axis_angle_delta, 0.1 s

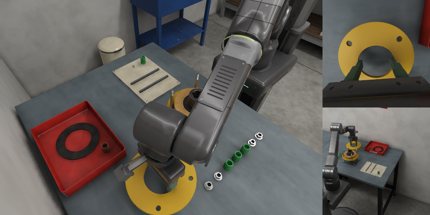R 717 144 69, -1 -1 -100, 0 -100 1, 69. Base. Camera 843 299 581, -41 -49 -77, -76 65 -1

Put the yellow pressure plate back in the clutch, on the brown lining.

position: -1.1 -0.5 5.5; rotation: 0.22 -0.98 0.01 0.2; gripper: 8.5
base: 0.0 0.0 0.0
